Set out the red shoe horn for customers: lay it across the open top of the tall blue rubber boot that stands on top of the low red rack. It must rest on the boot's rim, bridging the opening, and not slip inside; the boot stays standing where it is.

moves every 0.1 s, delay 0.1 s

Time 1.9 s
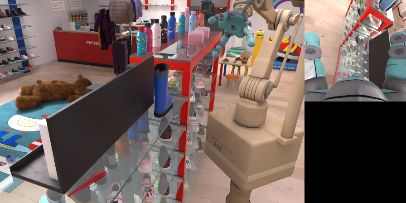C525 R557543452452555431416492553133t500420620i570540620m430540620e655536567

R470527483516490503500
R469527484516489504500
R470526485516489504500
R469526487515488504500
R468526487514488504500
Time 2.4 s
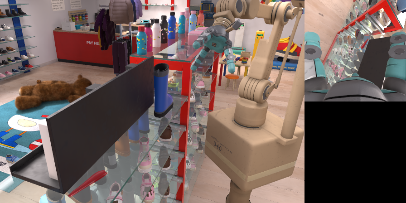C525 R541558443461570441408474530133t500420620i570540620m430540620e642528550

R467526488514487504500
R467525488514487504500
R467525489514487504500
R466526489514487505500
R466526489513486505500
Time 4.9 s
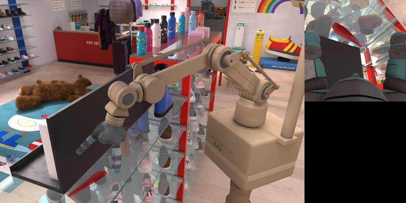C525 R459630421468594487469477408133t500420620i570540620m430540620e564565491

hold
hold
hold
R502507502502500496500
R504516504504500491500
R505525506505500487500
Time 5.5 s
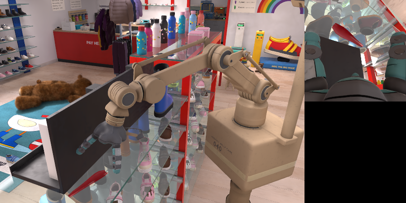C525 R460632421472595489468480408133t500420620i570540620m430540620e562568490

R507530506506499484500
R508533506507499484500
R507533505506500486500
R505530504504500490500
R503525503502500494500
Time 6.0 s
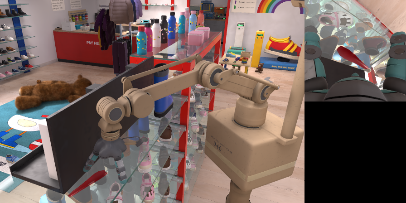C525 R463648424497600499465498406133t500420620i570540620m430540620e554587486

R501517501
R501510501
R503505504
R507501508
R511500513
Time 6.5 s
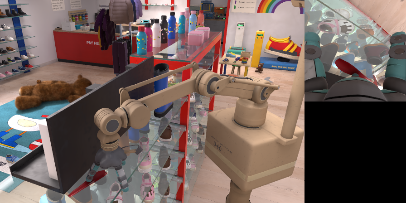C525 R464655425500600500465500406133t500420620i570540620m428541618e554586486

R514500517
R515500518m503498502
R515500517
R512500514m504498502
R509499510
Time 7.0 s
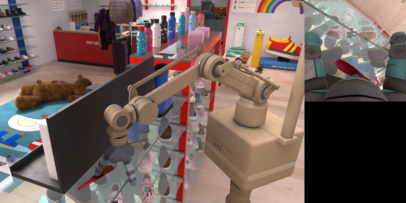C525 R471655434500600500465499406133t500420620i570540620m428541619e559571491

R505495505m504498502
R500490501m504498502
R496486498500505501500m501499501
R494485497499510503500m499500500
R494486497498514504500
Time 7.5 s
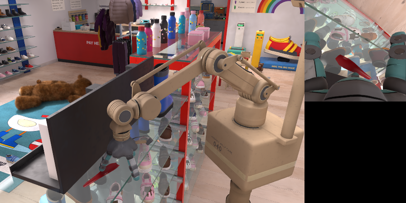C525 R472651435499600500461499408133t500420620i570540620m432539620e560568492

R493489497498516505500m499501499
R493492498498517505500
R493493498498517506500
R493493498498516506500
R493493498498516506500
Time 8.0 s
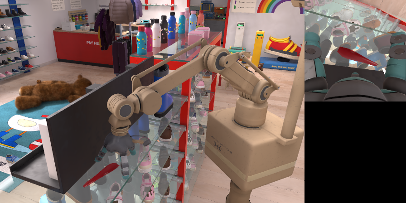C525 R468646434489599498436491424133t500420620i570540620m433539621e562566493

R493493498498517505500
R493493498498517505500
R493493498498516506500
R493493498498516506500
R494493498498515505500
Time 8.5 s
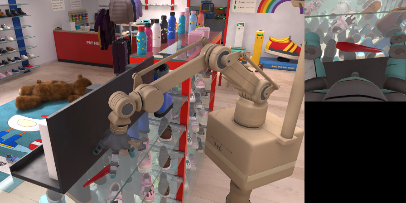C525 R464642432479598499417482447133t500420620i570540620m433539621e563565492

R495494498498514504500
R496496499498511504500
R497497499499508503500
R499497500
hold
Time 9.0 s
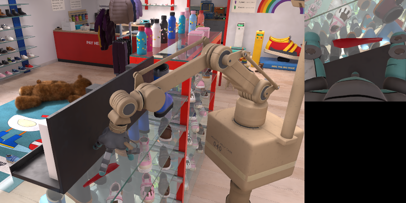C525 R462640431473596501409475466133t500420620i570540620m433539621e563565491

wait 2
R500500500
Rt500502500i499499500m499501498
R500501501500500499500t500505500i496497500m502499498
R500503503500501497500t500508500i493496500m505497498
R499505504501501496500t500510500i491495500m507496498
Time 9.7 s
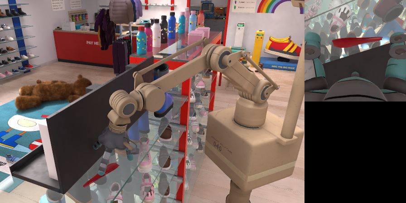C525 R461640432474596502409476466131t500423620i566538620m435538622e563566491

R498507504501500495500t500511500i491495499m506496498
R498508504501500495500t500511500i491495500m507496499
R498507504501500495500t500511499i491495499m508495499
R499507504501500495500t500511500i491495500m509495500
R499507503501500495500t500511500i490494500m510494500
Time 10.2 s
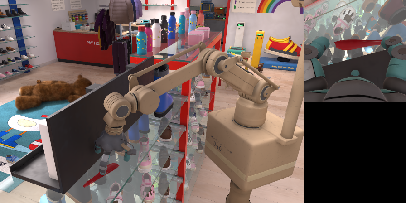C525 R460644434482598503407485466102t500440620i553531620m446531620e559572491

R499508503501501496500t500511500i490494500m510494500
R499508503501501497500t500504500i494496500m507496500
R500507503500500497500t500507499i491495499m509495499
R500507502500500497500t500502500i499500500m501500500
R499508502501500497500t500503500i498499500m502499500
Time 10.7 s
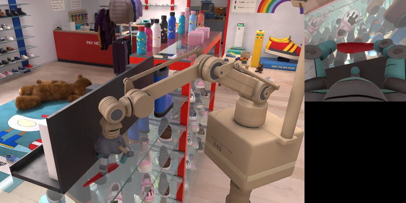C525 R460648435489599505406491466075t500452619i541524619m458524619e556577490

R499508502501500497500t500506499i493496499m508496499
R500508501t500514496i482490494m518489494
R500507502500500499500t500501500i498499500m502499500
R500507501t500496501i505503501m495503501
R500507501t500493502
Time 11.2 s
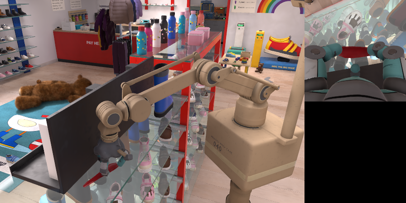C525 R460653436493600506406495466057t500459618i533519618m467519618e554581490

R500506500
R500505500
R501503501
R501502501
Rt500499500
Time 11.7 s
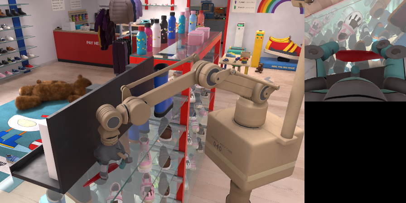C525 R460655436493600506406495466071t500455619i540523619m460523619e554582490

R500502500500500500500t500498500
hold
hold
R500503500t500503497i497498497m503498497
R500505500t500507494i494496494m506496494
R500506500t500510492i491495492m509495492
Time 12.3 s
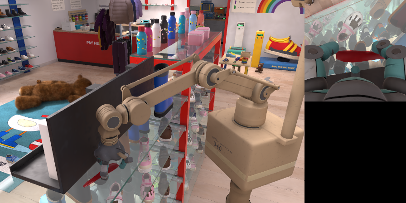C525 R460656436494600505406496466068t500456618i538522618m462522618e554582489

R499506500t500511493i491495493m509495493
R500504500t500511496i490494495m510494495
R500503500t500501499i498499499m502499499
R500503500t500502498i497498497m503498497
R500503500
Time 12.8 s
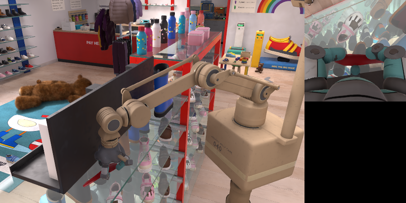C525 R460658436493600506406496466045t500468610i529517610m471517611e553583489

R500503500t500501499
Ri498499499
hold
R500502500
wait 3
R500499500
R500496500
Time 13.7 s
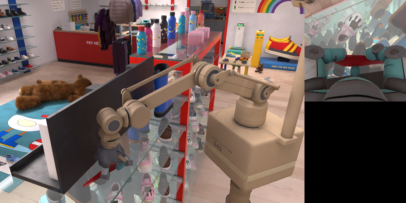C525 R460658436493600506406495466044t500469608i528516609m471517609e553583489

R500493500
R501489500t500502500i497498499m503498499
R502484500t500502499m504498498
R502481500t500503499i496498498m505497498
R502481499t500503499i495497498
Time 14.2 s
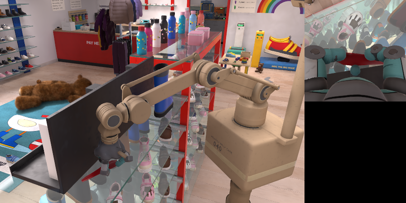C525 R460652435493600506406495466041t500470608i527515609m472516609e554580490

R502482499m505497497
R502488500
hold
hold
hold
R503493502499500501500
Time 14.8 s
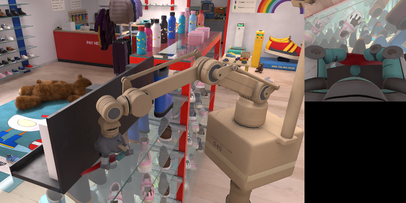C525 R461647435493600506406495466040t500470609i526515609m472516610e555578490

R507485505499500502500
R512475510498500504500
R516469515498499505500
R518464521497499506500
R519462527496499506500
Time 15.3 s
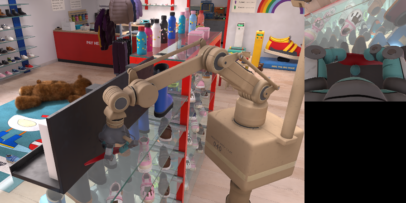C525 R466636440487599503407489466040t500470609i526515609m472516610e565559497

R519463532496498505500
R518466535497498505500
R516469537498498505500
R516471538498498505500
R516473540499499504500
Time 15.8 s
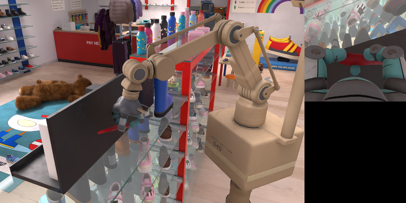C525 R475618458477597496410477464040t500470609i526515609m472516610e582539512

R516474542499499503500
R515475542500499502500
R515476542500498502500
R515477542501498502500
R516477543501499502500
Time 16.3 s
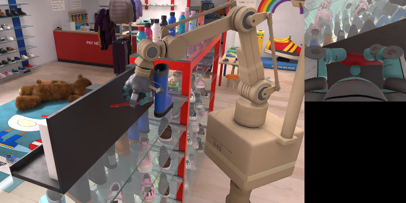C525 R483604480472596494412472461040t500470609i526515609m472516610e598530524

R516478544502499501500
R515479544502499501500
R515479544503499501500
R515479544503500500500
R516480544504500500500
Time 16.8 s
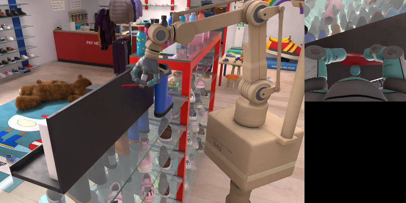C525 R491593503470595496414472459040t500470609i526515609m472516610e613526532

R516481544504500500500
R516481544504500499500
R517482544505500498500
R517483545505500498500
R518485545506500498500
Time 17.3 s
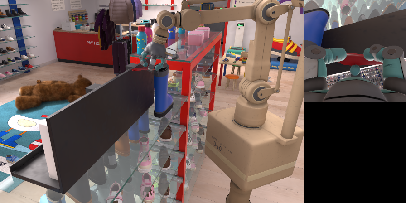C525 R500583527472596503413476456040t500470609i526515609m472516610e624525534

R519487545506500498500
R520490545507500497500
R520493545508500497500
R521496544508501497500
R521498539508501496500
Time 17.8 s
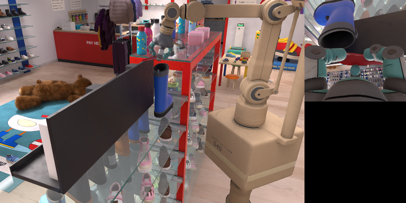C525 R510577551476596514413485454040t500470609i525515609m472516610e632525534

R519499532507501496500
R515500524506501498500
R511500517504501499500
R506500509502500499500
R502500502501500499500
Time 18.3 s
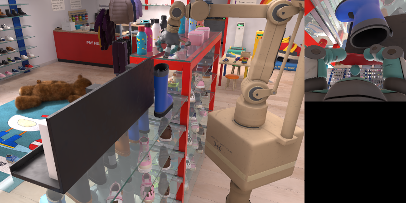C525 R518577565480595523412493454040t500470609i525515609m472516610e636526532

hold
hold
R499507498499501496500
R498515496497502493500
R495521495496503491500
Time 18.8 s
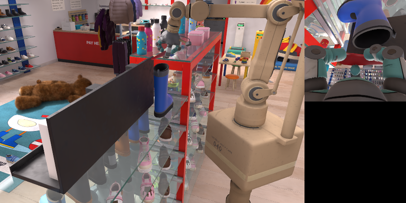C525 R518579564484596523411496455040t500470609i525515609m472516610e633525533

R495524495495502491500
R497522497497501494500
R499517499498501497500
R501511500
R500506500
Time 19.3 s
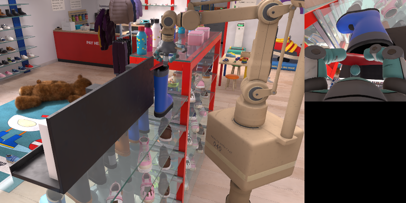C525 R517590563495598518410503458040t500470609i525515609m472516610e626525534

R500503500
hold
hold
R500499501
R500498501t500499501i500500499m503498499
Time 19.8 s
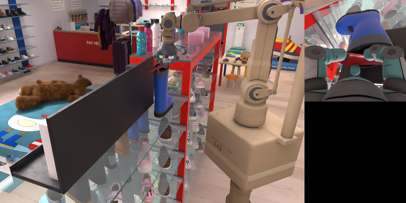C525 R517591563495598517410503458040t500470608i525515609m472516610e625525534

R500497500t500494504i505503503m498501503
R500497500t500490506i509505505m494504505
R500496500t500490505i509505505m493504504
R500494500
R500490500t500497501m497502501
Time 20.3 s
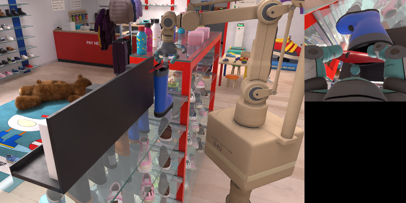C525 R516589563495598517410503458057t500460614i533519614m466519614e626525534

R501485500
R504476498500501502500
R509468495500501504500
R519465490499503508500
R529466485499505513500
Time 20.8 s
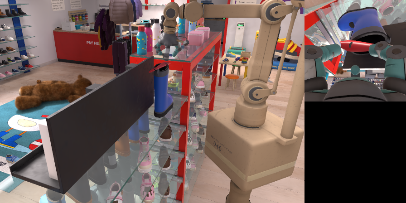C525 R520576561490598517409498460060t500460615i535520614m465520614e633525533

R533471483498505514500
R530476484498505513500
R522483488499504511500
R515488492499503508500
R508494496
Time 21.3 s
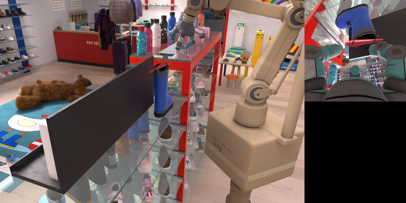C525 R534564554471594516408477467060t500459615i535520614m465520614e656530530

hold
R499500500500500500500
R499500500
hold
hold
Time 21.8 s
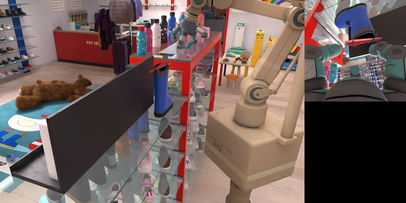C525 R534564553470594516408476468060t500459615i535520614m465520614e657531530

hold
hold
hold
hold
hold
hold
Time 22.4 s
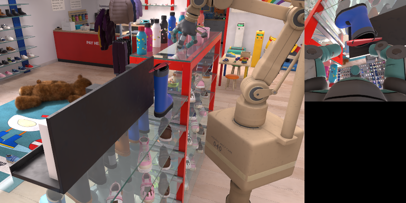C525 R534564553470594516408476468060t500459615i535520614m465520614e657531530

hold
hold
hold
hold
hold
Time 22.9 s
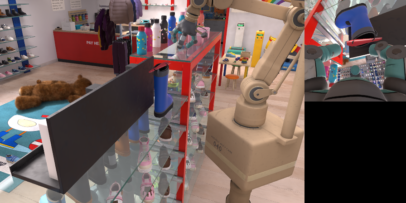C525 R534564553470594516408476468060t500459615i535520614m465520614e657531530

done
